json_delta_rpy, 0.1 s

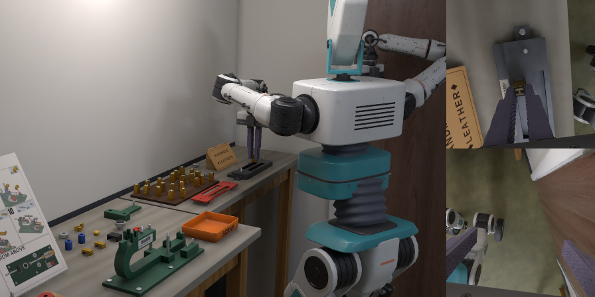R 280 -340 241, 0 0 -100, 0 -100 0, 128. L 522 -23 50, -1 0 -100, -89 -46 1, 14. Base. Camera -1238 1365 632, 79 -56 -24, -57 -82 2

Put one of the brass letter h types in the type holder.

{"left": {"position": {"x": -0.2, "y": -0.1, "z": -3.6}, "grip": 0.00}}
